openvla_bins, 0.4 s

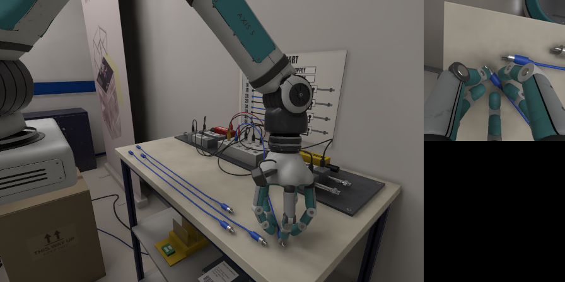R 138 167 442, -1 99 10, 8 -10 99, 28, tips 0 -22 147, 21 -7 147, 13 17 147, -12 18 147, -21 -7 147. Base. Camera 324, -1 -95 -30

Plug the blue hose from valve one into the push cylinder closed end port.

128 136 131 128 128 128 44 128 128 128 128 128 128 128 128 128 128 128 128 128 128 128 128 128 128
